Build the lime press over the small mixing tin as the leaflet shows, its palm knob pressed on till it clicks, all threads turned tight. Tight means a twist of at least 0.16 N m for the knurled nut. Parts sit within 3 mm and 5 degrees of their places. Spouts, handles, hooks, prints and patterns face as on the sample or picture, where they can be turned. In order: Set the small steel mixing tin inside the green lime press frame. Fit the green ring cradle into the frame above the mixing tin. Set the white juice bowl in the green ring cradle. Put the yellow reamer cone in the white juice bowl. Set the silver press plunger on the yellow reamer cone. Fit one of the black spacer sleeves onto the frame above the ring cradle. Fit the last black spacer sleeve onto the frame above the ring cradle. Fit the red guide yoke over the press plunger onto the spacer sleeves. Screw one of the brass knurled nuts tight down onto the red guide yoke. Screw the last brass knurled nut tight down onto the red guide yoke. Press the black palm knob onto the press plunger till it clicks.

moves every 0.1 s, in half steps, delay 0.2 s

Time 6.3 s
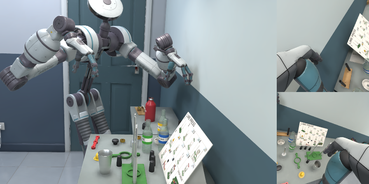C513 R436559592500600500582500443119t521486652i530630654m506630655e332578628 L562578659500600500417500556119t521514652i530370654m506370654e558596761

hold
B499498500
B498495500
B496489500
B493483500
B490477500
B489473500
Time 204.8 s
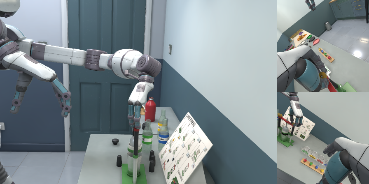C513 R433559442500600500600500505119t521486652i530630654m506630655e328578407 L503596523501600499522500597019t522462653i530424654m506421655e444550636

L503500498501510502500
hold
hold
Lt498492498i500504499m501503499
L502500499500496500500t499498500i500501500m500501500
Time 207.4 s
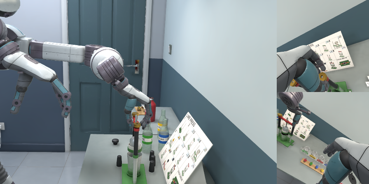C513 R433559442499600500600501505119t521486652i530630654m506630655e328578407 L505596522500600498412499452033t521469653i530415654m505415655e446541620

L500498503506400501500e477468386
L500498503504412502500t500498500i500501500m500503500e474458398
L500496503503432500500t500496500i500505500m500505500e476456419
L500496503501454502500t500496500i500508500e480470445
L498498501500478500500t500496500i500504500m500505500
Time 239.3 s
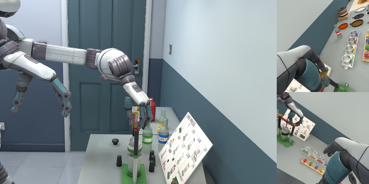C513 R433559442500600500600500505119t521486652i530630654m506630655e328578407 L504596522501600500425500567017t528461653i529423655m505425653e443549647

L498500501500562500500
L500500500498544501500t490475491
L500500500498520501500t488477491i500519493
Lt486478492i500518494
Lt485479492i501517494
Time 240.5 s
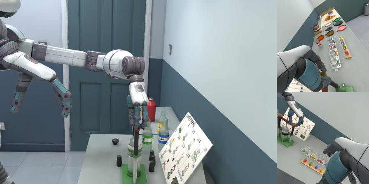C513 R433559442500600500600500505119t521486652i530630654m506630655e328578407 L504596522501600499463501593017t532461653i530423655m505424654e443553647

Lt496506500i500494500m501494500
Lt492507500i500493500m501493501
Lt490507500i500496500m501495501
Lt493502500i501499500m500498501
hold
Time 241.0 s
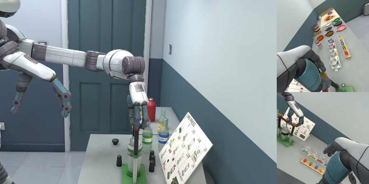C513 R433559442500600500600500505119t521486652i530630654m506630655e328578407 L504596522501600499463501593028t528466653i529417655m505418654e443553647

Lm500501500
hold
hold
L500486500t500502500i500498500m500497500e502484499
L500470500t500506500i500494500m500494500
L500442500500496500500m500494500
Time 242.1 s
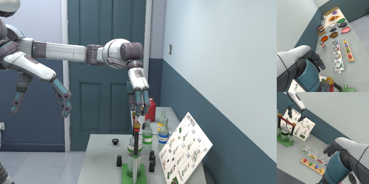C513 R433559442500600500600500505119t521486652i530630654m506630655e328578407 L503579524501600499455501589044t522474653i530410655m506410655e443544648

L439528590501478502500
L441538589501482502500
L445546584501484502500e462518591
L445550581501482502500e459520586
L449552583501482502500e455522584
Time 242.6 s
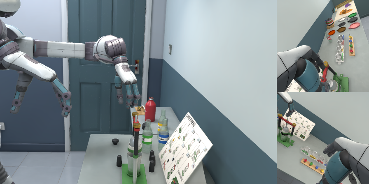C513 R433559442500600500600500505119t521486652i530630654m506630655e328578407 L489581543501600499437501578044t522474653i530410655m506410655e437542670

L456554586501480502500t500501500i500499500m500499500e451526582
L463558588501480502500t500505500i500496500m500496500e448528579
L468558589501480502500t500506500i500494500m500494500e445528574
L474562590501480502500e442526574
L480562588501482502500t500503500
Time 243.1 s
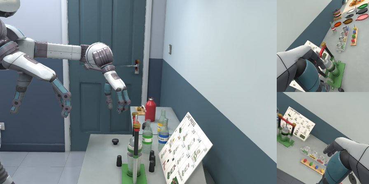C513 R433559442500600500600500505119t521486652i530630654m506630655e328578407 L478593563501600499426501567046t521475653i530409655m506409655e425548691

L485564589501482502500
L491562590500482500500
L497564591500482500500
L498566590500482500500e439518552
L503566589501484502500e441512548
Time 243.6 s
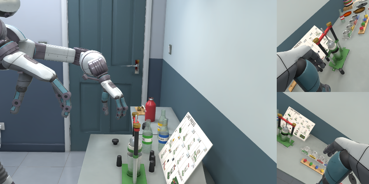C513 R433559442500600500600500505119t521486652i530630654m506630655e328578407 L473611588501600499415501552056t521480653i530404655m506404655e409556709

L504568588501486502500e442514542
L505570585500486500500e442518536
L505574583500484500500e444518535
L504578578502480499500e453520527
L504582571502478499500
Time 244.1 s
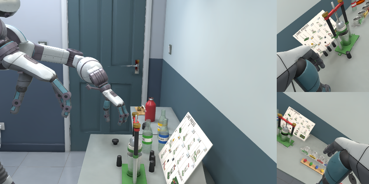C513 R433559442500600500600500505119t521486652i530630654m506630655e328578407 L474628611500600499408501540056t521480653i530404655m506404655e393560721

L504588546500476500500
L502586523500478500500
L501570504502484499500
L500546500502492499500
L502520499
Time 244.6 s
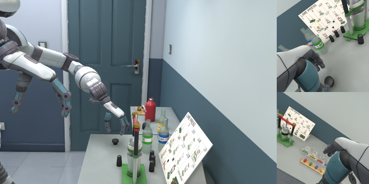C513 R433559442500600500600500505119t521486652i530630654m506630655e328578407 L475648624500600499403500524056t521480653i530404655m506404655e385568724

L499506498
hold
hold
hold
hold
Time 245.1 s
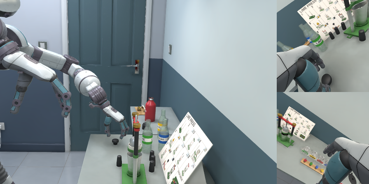C513 R433559442500600500600500505119t521486652i530630654m506630655e328578407 L475654624501600500402501520056t521480653i530404655m506404655e385572722

hold
L500500497
hold
L502500499500498500500
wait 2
L498508501
L498518501e502500499
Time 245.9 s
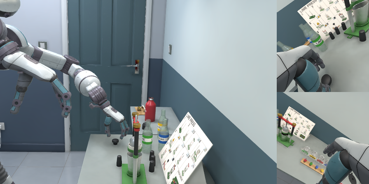C513 R433559442500600500600500505119t521486652i530630654m506630655e328578407 L475654623501600500402501519056t521480653i530404655m506404655e385572722

L498528501
L501530502t500497500i500502500m500502500
L501530502m500501500
L501522502t501491499i500506499m500503499
L500510500t500498500i500503500m500503500
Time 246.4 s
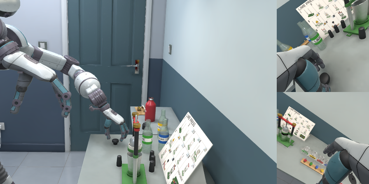C513 R433559442500600500600500505119t521486652i530630654m506630655e328578407 L475659624500600500402500519056t521480653i530404655m506404655e385574721

L500504500t500496500i500505500m500506500
Lt499495500i500507500m500508500
Lt499491500i500510500m500510500
Lt500490500i500507500m500510500
Lt500496500i500505500m500505500
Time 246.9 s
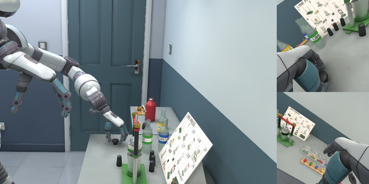C513 R433559442500600500600500505119t521486652i530630654m506630655e328578407 L475662624501600500402501519042t522473653i530411655m506411654e385575721

Lm500501499
Lt501489497i500508498m500503498
Lt502479494i499513496m501506497
Lt502478493i499514495m501508497
L500492500t501484496i499511497m501507498
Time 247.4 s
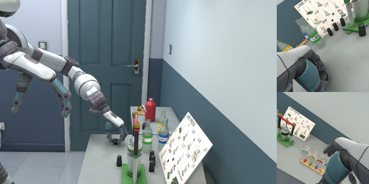C513 R433559442500600500600500505119t521486652i530630654m506630655e328578407 L475662624501600500402501519032t521469653i530418655m505416655e385575721

L500478500m500507498
L499450498
L500420493e504464512
L499400478t501483496i500511497e515460507
L497400455e530468493
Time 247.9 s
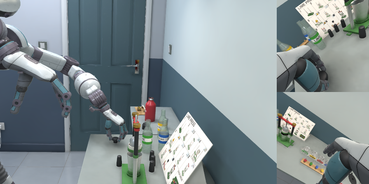C513 R433559442500600500600500505119t521486652i530630654m506630655e328578407 L475657624501600500402501519030t521468653i530418654m506417654e385573722

L495406435t501481495i500513497m501508498e544478478
L496410422t502478494i499514496e554482469
L496412419t501481495i499512496e561482461
L496416416t501482496i499511497e565484456
L498418415t502481495i499512496e568482451
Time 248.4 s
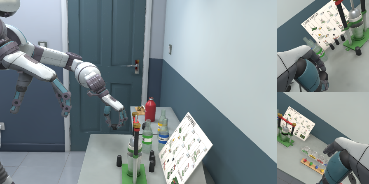C513 R433559442500600500600500505119t521486652i530630654m506630655e328578407 L474632612501600500402501519029t521467653i530419655m506417655e393566719

L503418414t502478494i499513496m500509497e571480444
L510420414t502480495i499512497m500508498e573478437
L516422412t502482495i500511497m500507497e573474430
L523426412t501484496i500510497m501506498e573472423
L530428412e570470420
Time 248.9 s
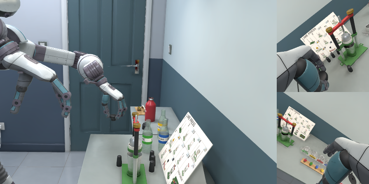C513 R433559442499600500600501505119t521486652i530630654m506630655e328578407 L474611590501600500402501519029t521468653i530419654m505417655e410561706

L537434412e566470418
L546436413e561468414
L553438413e557468412
L557444415e552470411
L560446415e546470410
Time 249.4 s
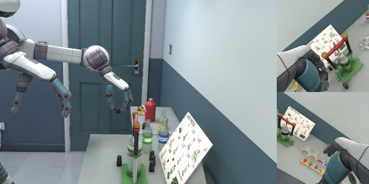C513 R433559442499600500600501505119t521486652i530630654m506630655e328578407 L483593568500600500402500519030t521468653i530419654m506417655e428553685

L563446416t501481495i499511497m500507497e539468408
L560460420t502479494i499513496m500508497e533474412
L553486427t502477494i499514496m500509497e526486423
L540512449
L520526476
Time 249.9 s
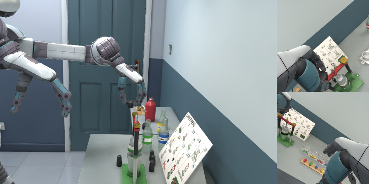C513 R433559442499600500600501505119t521486652i530630654m506630655e328578407 L498579546500600500402500519029t521468653i530419654m505417654e440545661

L505528496
L500516503t501484496i500510497m501507498
hold
L500500500499500498500
hold
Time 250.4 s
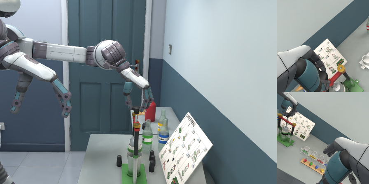C513 R433559442500600500600500505119t521486652i530630654m506630655e328578407 L503584539500600500402500519029t521467653i530419654m505417655e442547654

hold
hold
L500500503
hold
L500500503
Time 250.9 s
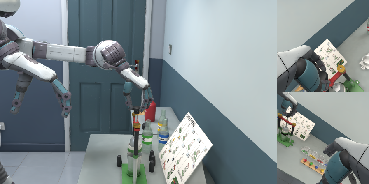C513 R433559442500600500600500505119t521486652i530630654m506630655e328578407 L503584539501600500402501519030t521468653i531419654m506417655e442547654

hold
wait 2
L499502498
L499506498501500502500
L499508498
L499510498
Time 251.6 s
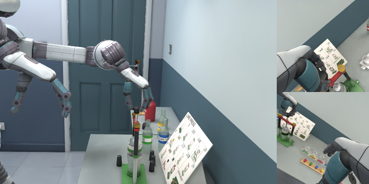C513 R433559442500600500600500505119t521486652i530630654m506630655e328578407 L503584539501600499402501519030t521468653i531419654m506417655e441547654

L499510498
L500512500
L500510500
L500510500
L500506500
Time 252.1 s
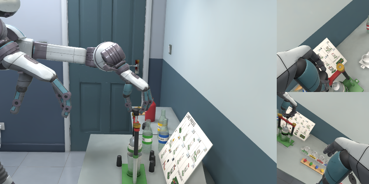C513 R433559442500600500600500505119t521486652i530630654m506630655e328578407 L503586539500600500402500519030t521468653i531419654m506417655e441549654

hold
hold
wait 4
L500500497
hold
hold
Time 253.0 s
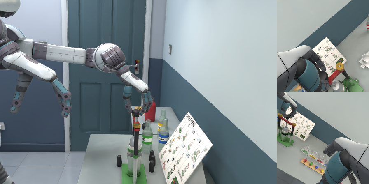C513 R433559442500600500600500505119t521486652i530630654m506630655e328578407 L503588539500600500402500519030t521468653i531419654m506417655e441550654

hold
L500508500t502478494i499513496m501509497
L500516500t502476494i499514496m501510497
L500522500t502475493i499515495m500511496
L501528502t502474492i499516495m500511496e498508504
L503536500t503470491i499518495m500512496
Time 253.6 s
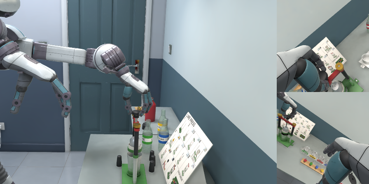C513 R433559442500600500600500505119t521486652i530630654m506630655e328578407 L503589539500600500402500519029t521467653i530419654m506417654e441550654

L503542500t504467489i499521493m501512496
L503542500t504466488i499522492m501513496
hold
hold
L503532500
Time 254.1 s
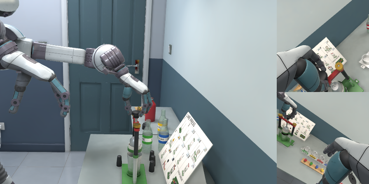C513 R432559442500600500600500505119t521486652i530630654m506630655e328578407 L503589539502600500402502519028t521467653i530420654m505417654e441550654

L501524502
L501512502500500500500
L501502502
L500494500
L500488500
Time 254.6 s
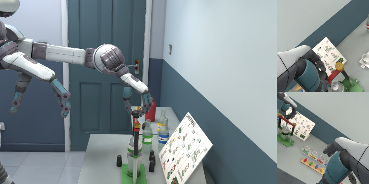C513 R433560442500600500600500505119t521486652i530630654m506630655e328578407 L503589539501600500402501519028t521467652i530420654m505418654e441550654

L500486500t504468490i499520494m501512496
Lt503475493i499515496m501509497
hold
hold
L500502500
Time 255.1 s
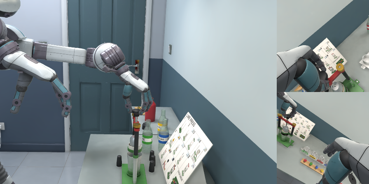C513 R433559442500600500600500505119t521486652i530630654m506630655e328578407 L503587539501600500402501519029t521467653i530420654m505418654e441549654

hold
hold
L498502501
hold
L500502500
hold
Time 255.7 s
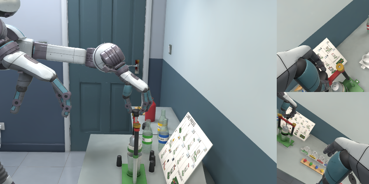C513 R433559442500600500600500505119t521486652i530630654m506630655e328578407 L503587539501600500402501519029t521468653i530420655m505417655e441550654

hold
hold
L500506500499500498500
L500512500497500500500
L498512501
hold
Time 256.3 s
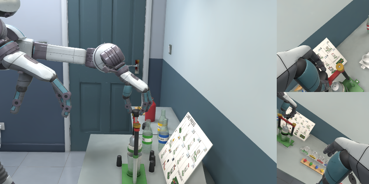C513 R433559442500600500600500505119t521486652i530630654m506630655e328578407 L503588539502600499402502519029t521468653i530420655m505417655e441550654

Lt502475493
hold
Lt501481496i500512497m501507498
Lt500494499i500504499m500503499
Lt500501500i500499500m500499500
hold
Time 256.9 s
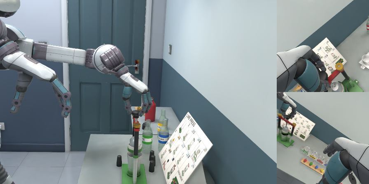C513 R433559442500600500600500505119t521486652i530630654m506630655e328578407 L503589539502600498402502519029t521468653i530420655m505417655e441551655

Lt500501500i500499500m500499500
Li500499500m500499500
Lt500503500i500497500m500497500
Lt500505500i499493500m500495500
Lt500504500i499493500m501495500
Lt500501500i499496500m501498500
Lt500499500
Li500501500m500501500
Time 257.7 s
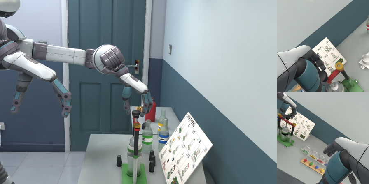C513 R433559442500600500600500505119t521486652i530630654m506630655e328578407 L503589539502600499402502519042t521474653i530412655m505411655e441551655

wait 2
L502488499t500503500i500497500m500497500e503486500
L500474500t500506500i500494500m500494500
L500452500
L496442505
L477444526
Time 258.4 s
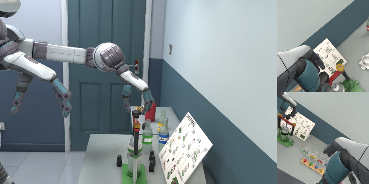C513 R433559442500600500600500505119t521486652i530630654m506630655e328578407 L503586539502600498402502519049t521476653i530407655m506407655e441549655

L452456554e485478555
L437472570e476486576
L432480576e471492580
L434490572e470500575
L441492565e470500568
